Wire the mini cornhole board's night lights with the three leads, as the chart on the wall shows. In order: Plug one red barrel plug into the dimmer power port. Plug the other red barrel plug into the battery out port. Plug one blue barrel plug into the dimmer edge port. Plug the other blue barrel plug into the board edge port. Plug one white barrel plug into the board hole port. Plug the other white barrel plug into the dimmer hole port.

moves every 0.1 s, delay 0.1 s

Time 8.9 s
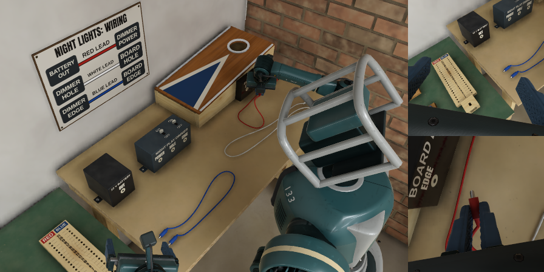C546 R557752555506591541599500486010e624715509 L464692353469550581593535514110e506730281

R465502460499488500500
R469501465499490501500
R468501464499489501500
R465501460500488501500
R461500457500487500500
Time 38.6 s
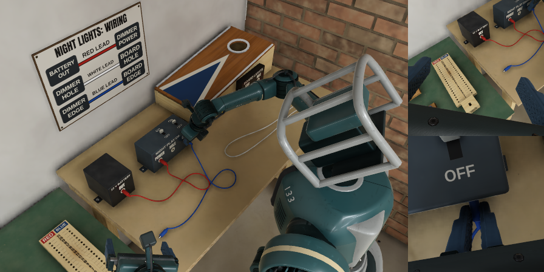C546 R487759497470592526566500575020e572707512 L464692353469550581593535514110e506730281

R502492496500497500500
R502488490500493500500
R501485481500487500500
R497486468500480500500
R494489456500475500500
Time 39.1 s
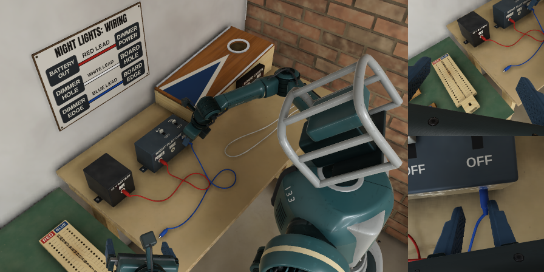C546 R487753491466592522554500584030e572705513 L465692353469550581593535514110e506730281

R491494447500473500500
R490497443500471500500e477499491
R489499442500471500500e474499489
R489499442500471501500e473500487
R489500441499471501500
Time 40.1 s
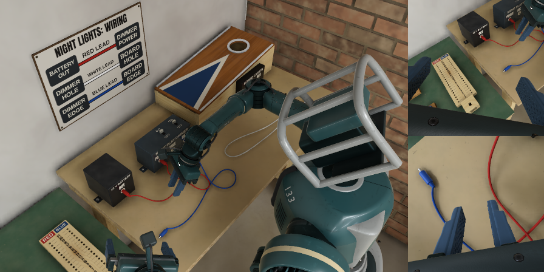C546 R476751431464591481453500588030e547706499 L464692353469550581593535514110e506730281

R492506453499474501500
R493510464500478501500
R495511478500484500500
R497509488499490500500
R499505495499495500500
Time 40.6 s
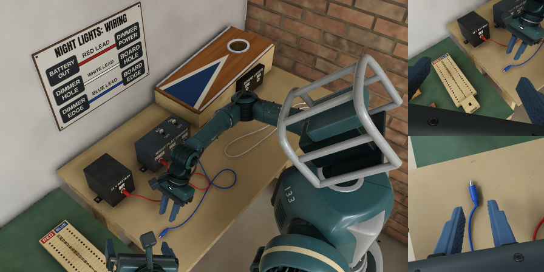C546 R472755411474591467422500562030e535709486 L464692353469550581593535514110e506730281

hold
hold
R498505499
R497511497500501501500
R495519494
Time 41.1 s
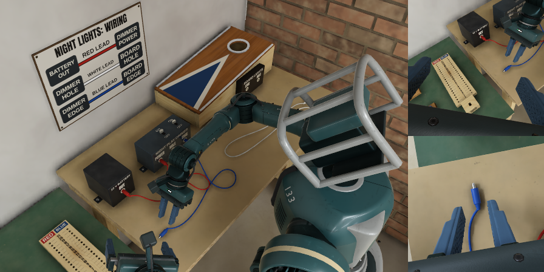C546 R471758410474591467421500561030e534711485 L464692353469550581593535514110e506730281

R494524493
R494524493
R495521494500501500500
R497514496
R499508499500500500470
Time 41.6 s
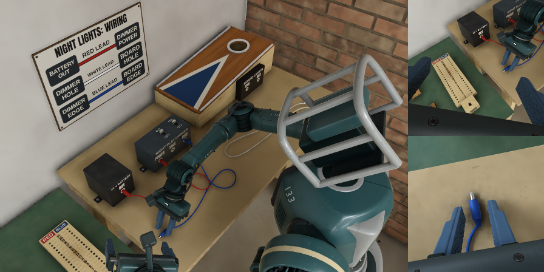C546 R469768407474591467422500562030e533716481 L464692353469550581593535514110e506730281

R499503499
hold
R499501500
hold
hold
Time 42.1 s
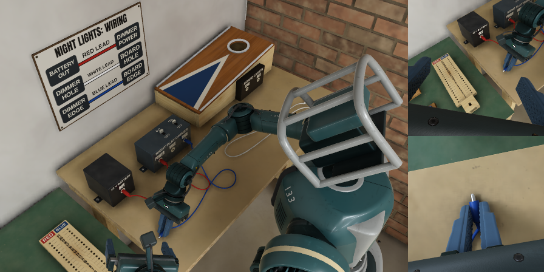C546 R469769407474591467422500562010e533717480 L465692353469550581593535514110e506730281

R501495502500501500500
R502488504500502500500
R505476509500504500500
R509470516500506500500
R514469526500510500500
R519474535500512500500e521482530
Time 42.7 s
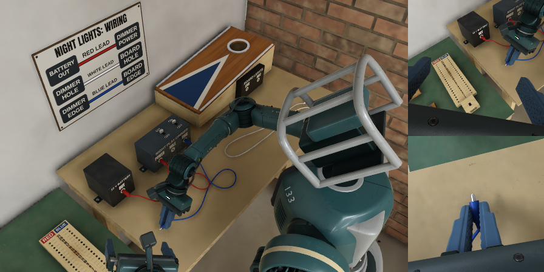C546 R471759412471591469426500568010e537711488 L464692353469550581593535514110e506730281

R523482542500513500500e529486534
R526491546500514499500
R527497549500514499500
R528500551500514499500
R528501551500514499500
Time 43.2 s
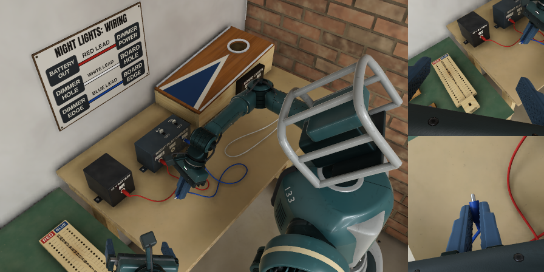C546 R483752433465591477444499583010e551707502 L464692353469550581593535514110e506730281

R528501550500513500500
R528501550500513500500
R528502551500514499500
R528501551500514499500
R528501551500514500500
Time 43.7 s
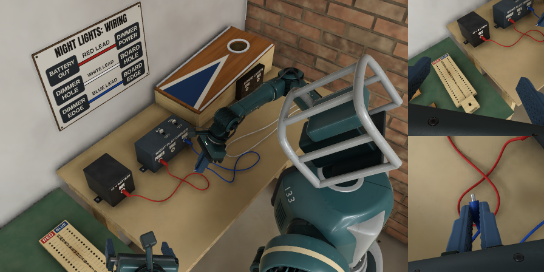C546 R500753463460591487469500595010e584705515 L464692353469550581593535514110e506730281

R528501551500514500500
R529501550500513499500
R529501551500513499500
R528501551500514500500
R528501551500514500500
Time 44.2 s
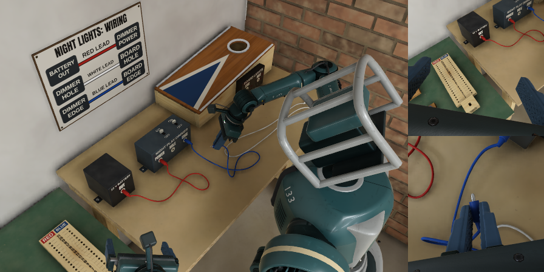C546 R515753490458591497493500600010e611699515 L464692353469550581593535514110e506730281

R529501551501514500500
R529501551501514500500
R529501551500514500500
R529501551500514499500
R529501551500514499500e520494491
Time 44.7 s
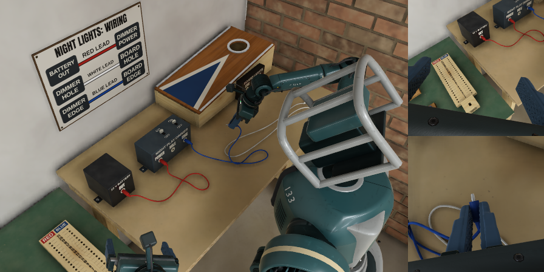C546 R531753517458591508519500598010e629692509 L464692353469550581593535514110e506730281

R529501551501514500500e518497491
R529501551501514500500
R529501551500514500500
R529501551500513500500
R527502550501513499500
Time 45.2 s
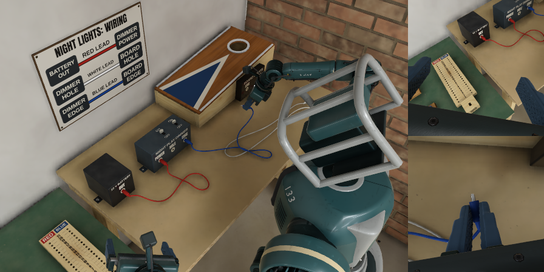C546 R546754544462591518543501590010e635690505 L464692353469550581593535514110e506730281

R524505547501514499500
R516508541500513500500
R508511532500510500500
R501511521501507500500
R497509512501505500500
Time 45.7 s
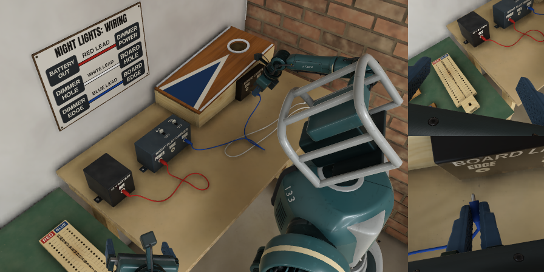C546 R555758565467591525562501579010e631692508 L464692353469550581593535514110e506730281

R498505505
hold
R500500500
hold
hold
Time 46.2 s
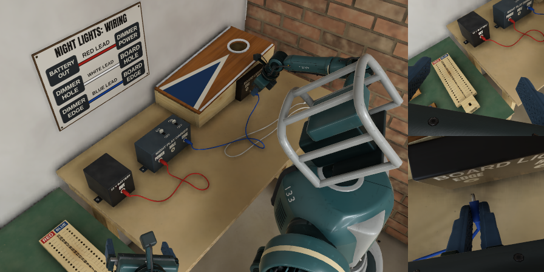C546 R555760567468591527564500577010e630692508 L464692353469550581593535514110e506730281

hold
hold
hold
hold
hold
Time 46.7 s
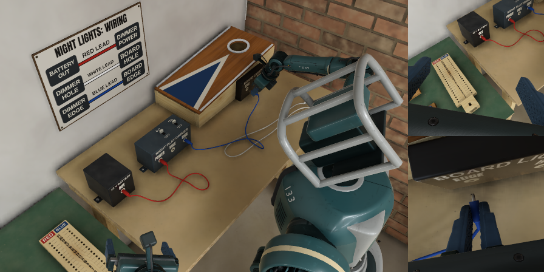C546 R554760567468591527564500577010e630692508 L464692353469550581593535514110e506730281

hold
hold
hold
hold
hold
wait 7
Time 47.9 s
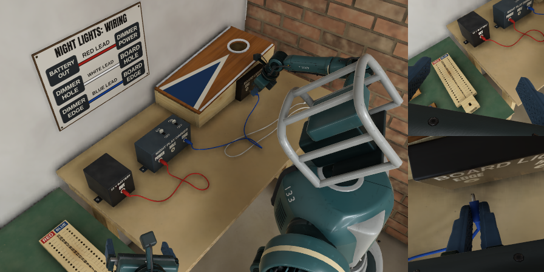C546 R554760567468591527564500577010e630692508 L464692353469550581593535514110e506730281

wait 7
R498499502500501500500
R496499505500502500500
R495498506500502500500
R495498506
R495499505500501500500
R494500506
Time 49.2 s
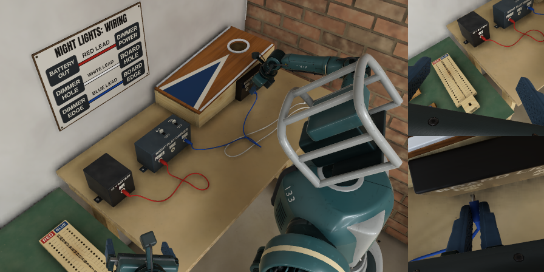C546 R553759569468591527566500575010e628693510 L464692353469550581593535514110e506730281

R493500506
R492500508
R491500509
R491500509
R495500505502500501500
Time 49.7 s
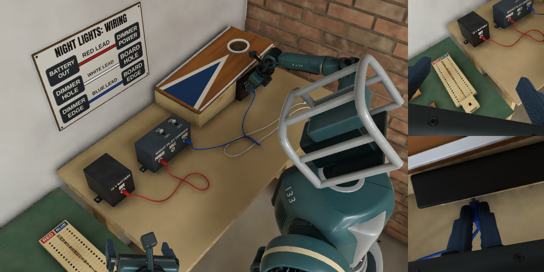C546 R550759572469591526566501575010e624695511 L465692353469550581592535514110e506730281

R501499500
hold
R501499500
hold
hold
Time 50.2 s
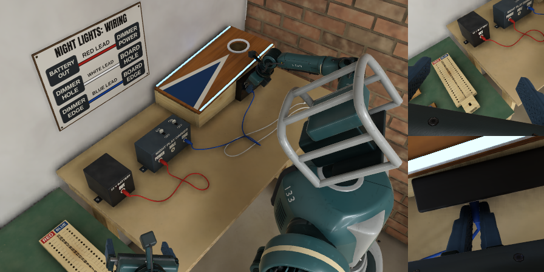C546 R550759572469591528566500575010e625694511 L464692353469550581593535514110e506730281

R500498500500500500519
R500497500
R500495499500501500500
R503492498500504500500
R510487496500510500500
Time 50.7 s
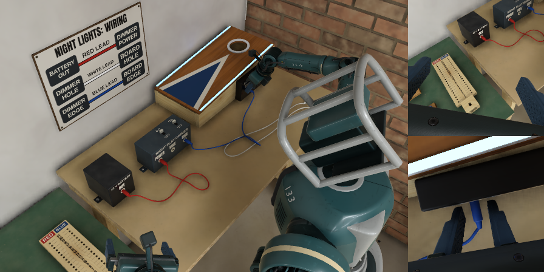C546 R550757572469591528567500574029e625694511 L464692353469550581593535514110e506730281

R518484493500517500500
R529486491501525500500e523494489
R538490488501531500500e527494485
R544494487500534501500
R548498486500535501500
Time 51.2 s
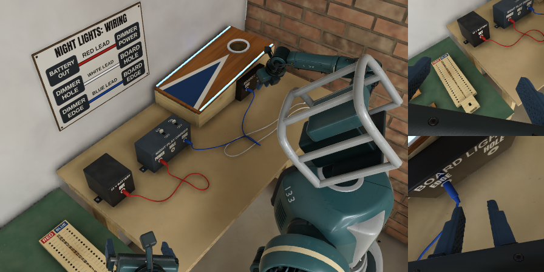C546 R567751566485591540594500535029e637690504 L465692353469550581593535514110e506730281

R549500486500535500500
R549500486500535500500
R550499485501536500500e518493484
R550499484501536500500e516495485
R549500484500535500500e514496486
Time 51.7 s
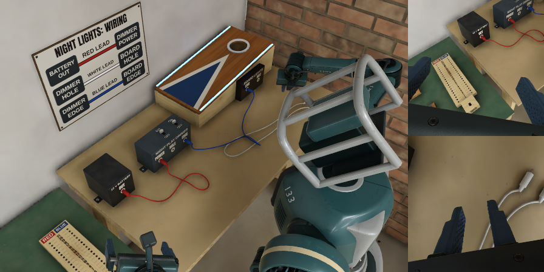C546 R591750559509590542597500477029e646686497 L464692353469550581593535514110e506730281

R547502486500535500500
R540507488500533499500
R532510492500529499500
R521511496500521499500
R511510499500513500500
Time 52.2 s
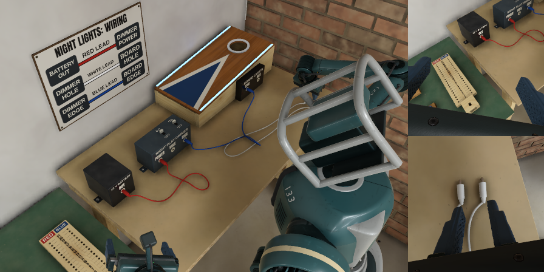C546 R612754553532590530567500426029e651684492 L464692353469550581593535514110e506730281

R504506500500506500500
hold
hold
hold
R501505501
R503511502500501500500
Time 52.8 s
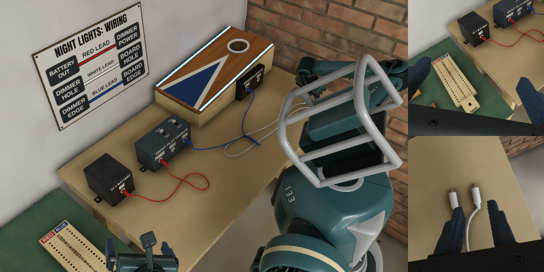C546 R613756553534590528563500422029e650684493 L464692353469550581593535514110e506730281

R506519504499502500500
R507524505e495506506
R507524505500501500500e496507505
R505521504
R504514502
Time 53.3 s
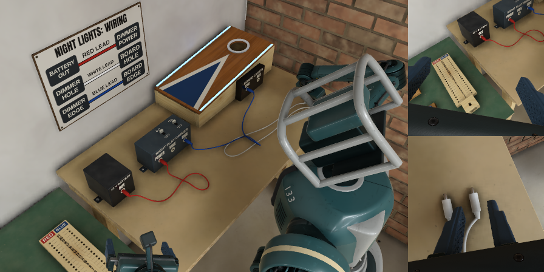C546 R617767555535590526561500421029e648686495 L465692353469550581593535514110e506730281

R503507501500500500470
R501503501
R500502500
hold
hold
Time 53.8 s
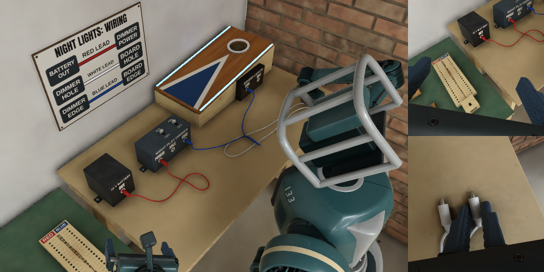C546 R617769556535590527561500421011e647686496 L464692353469550581593535514110e506730281

hold
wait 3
R499495501500498500500
R497487502500495500500
R491478506500488500500
R485473509500481500500
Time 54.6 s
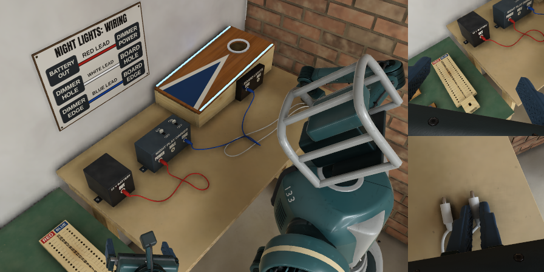C546 R616766556533590528565500424010e649685494 L465692353469550581593535514110e506730281

R479473514500473500500
R474476517500468500500e503500497
R470483519500466500500e500504501
R467490520500465500500
R464497521500464500500
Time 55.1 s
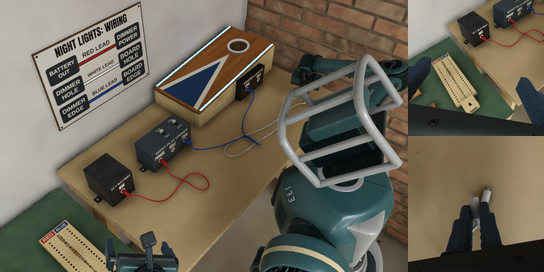C546 R603754565514590541595500468010e649685494 L464692353469550581593535514110e506730281

R462502521500464500500
R462503521500465500500
R462502520500465500500
R462503519500465500500e482512515
R464504519500465500500e479513516
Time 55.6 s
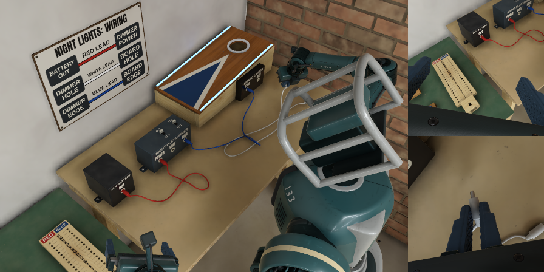C546 R585754575489590542597500526010e643687500 L464692353469550581593535514110e506730281

R468507518500467500500e477512516
R473509515500470500500
R481510510500478500500
R489508506500486500500
R496504503500493500500
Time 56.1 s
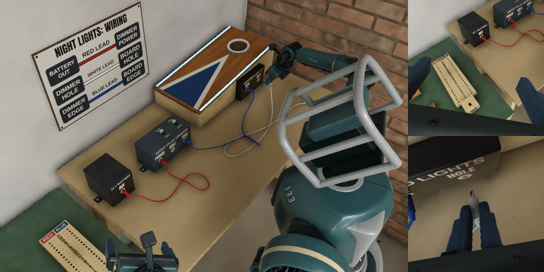C546 R570758583468590530569501573010e631693508 L464692353469550581593535514110e506730281

hold
hold
hold
hold
R497500502500501500500
R493500504500502500500
